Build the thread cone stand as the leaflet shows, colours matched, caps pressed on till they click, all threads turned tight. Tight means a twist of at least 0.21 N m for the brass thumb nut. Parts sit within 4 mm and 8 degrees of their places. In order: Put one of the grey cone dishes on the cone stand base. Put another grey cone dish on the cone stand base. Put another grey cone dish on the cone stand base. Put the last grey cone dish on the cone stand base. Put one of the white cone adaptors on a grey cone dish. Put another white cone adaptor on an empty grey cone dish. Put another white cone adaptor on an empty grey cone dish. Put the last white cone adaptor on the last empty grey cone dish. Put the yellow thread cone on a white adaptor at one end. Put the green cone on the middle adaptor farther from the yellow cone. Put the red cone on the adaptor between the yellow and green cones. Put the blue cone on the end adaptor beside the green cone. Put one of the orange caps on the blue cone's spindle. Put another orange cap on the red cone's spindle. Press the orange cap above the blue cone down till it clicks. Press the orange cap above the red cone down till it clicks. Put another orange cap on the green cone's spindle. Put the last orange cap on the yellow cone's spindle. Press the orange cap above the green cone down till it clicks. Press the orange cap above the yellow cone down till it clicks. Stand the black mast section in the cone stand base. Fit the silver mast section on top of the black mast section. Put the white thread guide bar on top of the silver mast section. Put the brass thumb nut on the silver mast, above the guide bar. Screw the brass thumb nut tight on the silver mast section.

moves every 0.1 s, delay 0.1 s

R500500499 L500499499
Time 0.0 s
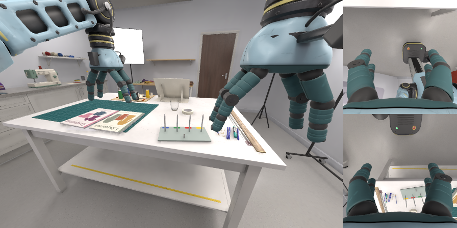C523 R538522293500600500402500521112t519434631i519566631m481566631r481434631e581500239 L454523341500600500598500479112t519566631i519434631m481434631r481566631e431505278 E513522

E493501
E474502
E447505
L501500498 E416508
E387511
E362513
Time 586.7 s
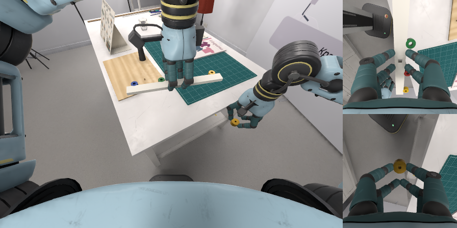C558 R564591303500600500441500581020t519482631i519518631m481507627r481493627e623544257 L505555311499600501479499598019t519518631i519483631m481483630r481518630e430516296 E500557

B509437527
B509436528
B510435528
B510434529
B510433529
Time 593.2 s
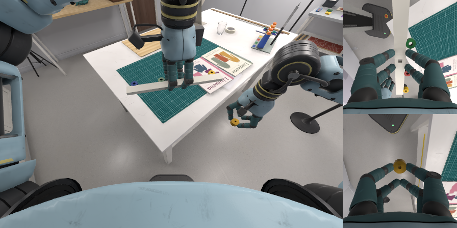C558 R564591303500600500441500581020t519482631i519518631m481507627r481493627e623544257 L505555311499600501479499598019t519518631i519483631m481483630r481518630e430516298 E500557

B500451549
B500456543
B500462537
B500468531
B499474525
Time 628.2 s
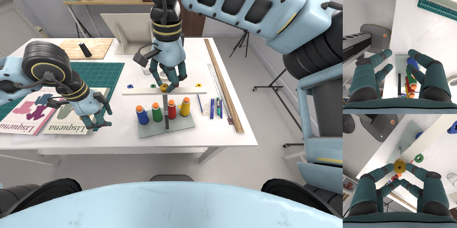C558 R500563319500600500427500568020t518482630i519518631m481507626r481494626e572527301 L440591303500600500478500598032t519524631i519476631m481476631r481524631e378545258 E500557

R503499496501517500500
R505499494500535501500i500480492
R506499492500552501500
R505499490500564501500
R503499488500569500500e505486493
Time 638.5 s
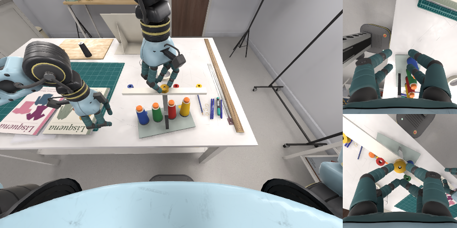C558 R494564319500600499415500447020t518482630i519518631m481506627r481494627e561499282 L440591303500600500478500598032t519524631i519476631m481476631r481524631e379545259 E500557

R509499501500548500500
R505499500500526500500
hold
hold
hold
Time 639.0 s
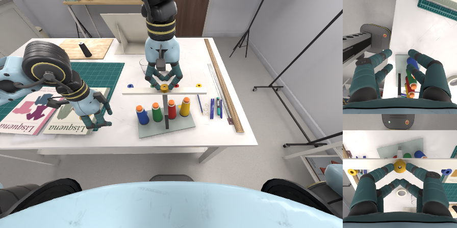C558 R497563320500600500400500498020t518482630i519518631m481506627r481494627e559495277 L440591303500600500478500598032t519524631i519476631m481476631r481524631e379545259 E500557

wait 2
Rt500510497i500484494m500495498r500505498
Rt500503499i500494498m500498499r500502499
Rt500499500i500501500m500501500r500499500
R502499498500498500500t500497500i500503500m500503500r500497500
R501499498500491500500t500495500i500505500m500505500r500495500
R499499498500481500500t500490500i500509500m500515503r500485503
R496499497500463500500t500493500i500507500m500516503r500484503
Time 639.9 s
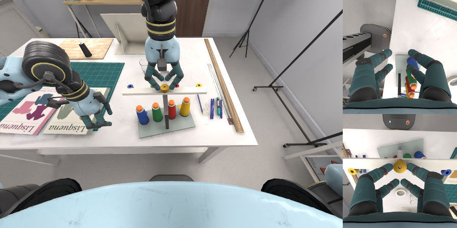C558 R497563320500600500400500493029t518477631i519522631m481510627r481490627e560495278 L440591303500600500478500598032t519524631i519476631m481476631r481524631e379545259 E500557

R493500496500447500500t500497500i500504500m500514503r500486503
R492500494500435500500r500491501
R493500492500431500500m500505501r500495501
R495499491500430500500e505513514
R497500489500430500500e506512512
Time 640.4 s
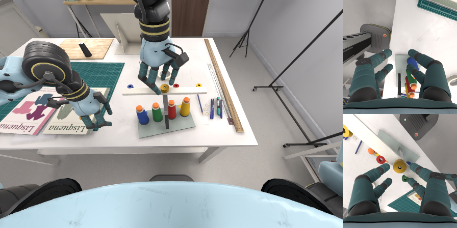C558 R493563318500600500445500416039t518472631i519528631m481526631r481474631e562501284 L440591303500600500478500598032t519524631i519476631m481476631r481524631e379545259 E500557

R498500488500429500500r500499500
R500500488500429500500
R502499488500429500500
R505499489500429500500
R507499490500430500500
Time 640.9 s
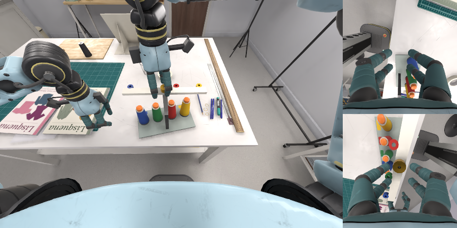C558 R493563314501600500544500410039t518472631i519528631m481527631r481473631e566506290 L440591303500600500478500598032t519524631i519476631m481476631r481524631e379545259 E500557

R509500491500430500500e512515510
R510500493499430500500e512515509
R511500494499429500500e512515509
R512499497499429500500
R512500499500429500500
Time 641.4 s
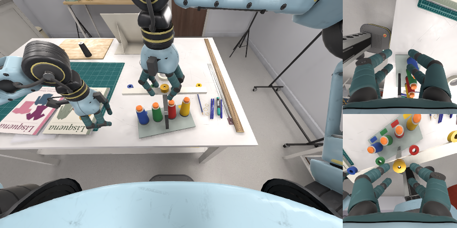C558 R496563311500600500598500482039t518472631i519528631m481527631r481473631e570511293 L440591303500600500478500598032t519524631i519476631m481476631r481524631e379545259 E500557

R512500502500429500500
R511500503500429500500
R510499505500429500500e506516507
R508500507500430500500e504514506
R506500508500430500500
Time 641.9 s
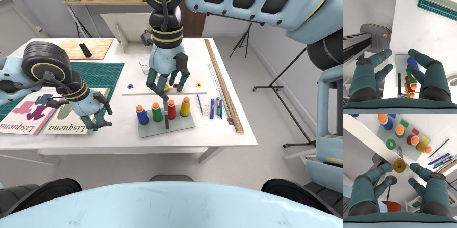C558 R500563313500600500565500576039t518472631i519528631m481527631r481473631e574519297 L440591303500600500478500598032t519524631i519476631m481476631r481524631e378545259 E500557

R505500509500429500500
R502500509500429500500
R500500510500429500500
R498501510500429500500
R496500508500433500500e491509505
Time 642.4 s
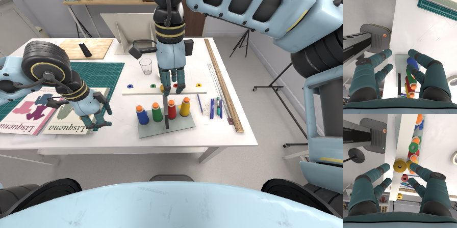C558 R501563317500600500468500595039t518472631i519528631m481527631r481473631e574526300 L440591303500600500478500598032t519524631i519476631m481476631r481524631e378545259 E500557

R497500505500452500500
hold
R500500499501491500500
hold
hold
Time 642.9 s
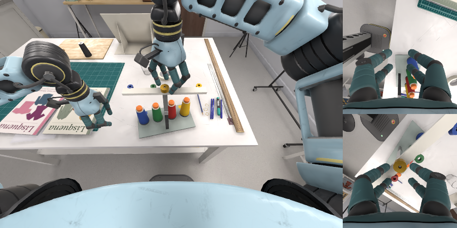C558 R500563319500600500425500566039t518472631i519528631m481527631r481473631e572528301 L440591303500600500478500598032t519524631i519476631m481476631r481524631e378545259 E500557

R501499499500500500500
hold
hold
Rt500512500i500487499m500488500r500511500
hold
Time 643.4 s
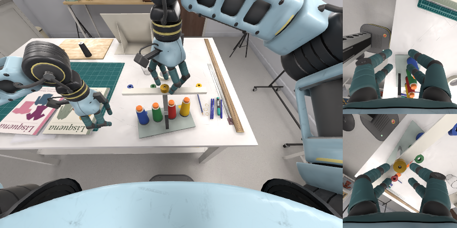C558 R500563319500600500425500566035t518475631i519526631m481525631r481474631e572528301 L440591303500600500478500598032t519524631i519476631m481476631r481524631e378545259 E500557

Rt500512500i500487500m500488500r500512500
R501500499t500501499i500497499m500497499r500503499
Rt500506497i500489495m500492496r500508496
Rt500511495i500480491m500485493r500515493
Rt500514494i500478490m500483492r500517492
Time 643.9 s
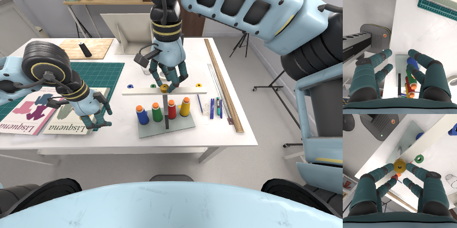C558 R500563319500600500425500566021t518481631i519519631m481513629r481487629e572528301 L440591303500600500478500598032t519524631i519476631m481476631r481524631e378545259 E500557

Rt500516494i500477490m500486494r500514494
Rm500491496r500509496
hold
R502499498500504500500
R502499498500511500500
R504499496500526500500e505489495
R505499493500544500500e508481491
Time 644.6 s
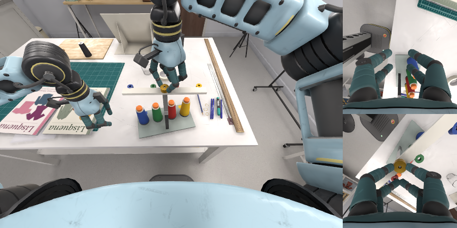C558 R500564319500600500428500569020t518482630i519518631m481505627r481494626e572528301 L440591303500600500478500598032t519524631i519476631m481476631r481524631e378545258 E500557

R506499490500559501500
R505499489500567501500
R503499488500569500500
R501499488500570500500
R498499489500570500500e499483491
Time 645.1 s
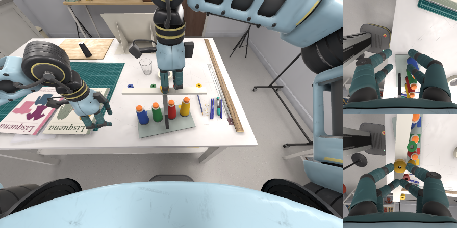C558 R502564316500600500499500600020t518482630i519518631m481505627r481494626e575521298 L440591303500600500478500598032t519524631i519476631m481476631r481524631e378545259 E500557

R496499490500571500500e498482491
R494499490500571501500e495482491
R493499492500570501500e493482491
R492499494500570500500e491487493
R491499496500570500500
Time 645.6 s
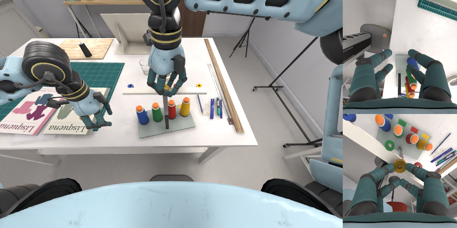C558 R499564312500600500590500544020t518482630i519518631m481505627r481494626e573513293 L440591303500600500478500598032t519524631i519476631m481476631r481524631e378545259 E500557

R490499498500570500500
R491499500500570500500
R491499503501570500500
R493499505501571500500e486484489
R494499505501564500500e487485489
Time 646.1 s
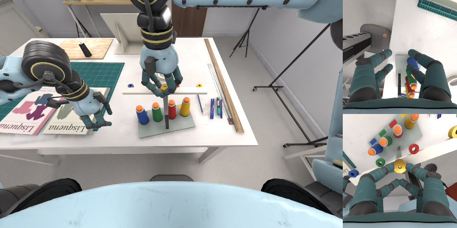C558 R495563312500600499589499455020t518482630i519518631m481505627r481494626e569508291 L440591303500600500478500598032t519524631i519476631m481476631r481524631e379545259 E500557

R496499505500552500500e489488491
R498499504500541500500
R499499504500536500500
R500499504501534500500
R500499504501533500500
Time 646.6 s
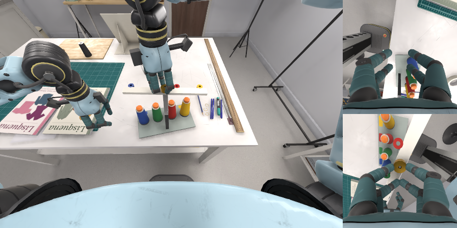C558 R493564314500600499534499406020t518482630i519518631m481505627r481494626e564504287 L440591303500600500478500598032t519524631i519476631m481476631r481524631e379545259 E500557

R501499503501529500500
R501499502500522500500
R501499497500492500500
hold
hold
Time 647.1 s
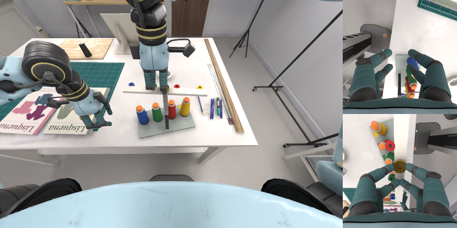C558 R493564316500600500501500400020t518482630i519518631m481505627r481494626e563502286 L440591303500600500478500598032t519524631i519476631m481476631r481524631e379545259 E500557

hold
hold
R501500500500508500500t500517493i499473487m500488493r500512493
R501500502501516500500t500522490i499466481m500481488r500519488
R502499503501522500500t500523489i499465480m500480487r500520487
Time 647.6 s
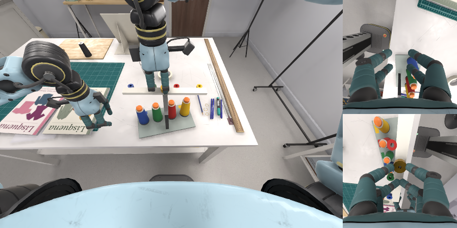C558 R493564315500600500509499400020t518482630i519518631m481505626r481494626e563502286 L440591303500600500478500598032t519524631i519476631m481476631r481524631e379545259 E500557

R502499503501524501500i499464480m500480487r500520488
R502499503500524501500i499464480
R502499502500523500500i499464480
R502499501500516500500i499464480
R501499500
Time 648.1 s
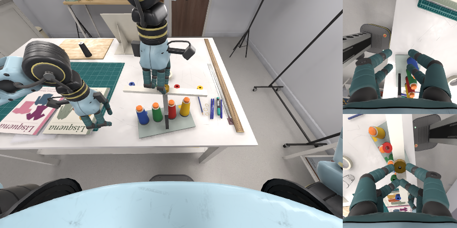C558 R493564317500600500479500402019t517482630i519518631m481505626r481495626e562501285 L440591303500600500478500598032t519524631i519476631m481476631r481524631e379545259 E500557

hold
hold
hold
R502499500500509500500t502523490i499464480
R503499501501516500500i499464480
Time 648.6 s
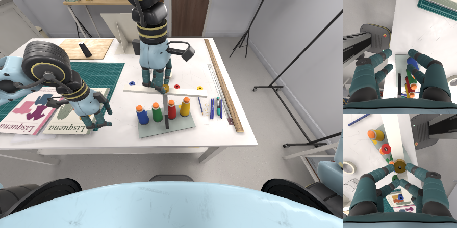C558 R493564317500600500472500404019t517482630i519518631m481505626r481495626e562501284 L440591303500600500478500598032t519524631i519476631m481476631r481524631e379545259 E500557

R502499501501516500500i498464479
Ri498464479
Ri498464479
Ri498464479
Ri498464479
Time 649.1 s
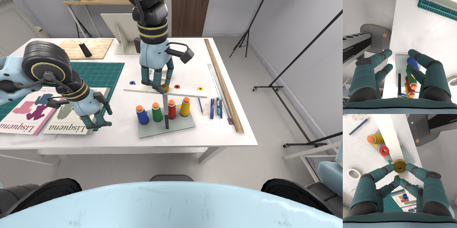C558 R493564318500600500458500409019t518482630i519518631m481505626r481495626e562500284 L440591303500600500478500598032t519524631i519476631m481476631r481524631e379545259 E500557

Ri498464479
R502499498500498500500i498464479e498499499
R501499497500494500500i498464479e498500500
R501499497499489500500i498464479
R501499496500487500500i498464479
R501499497500485500500i498464479
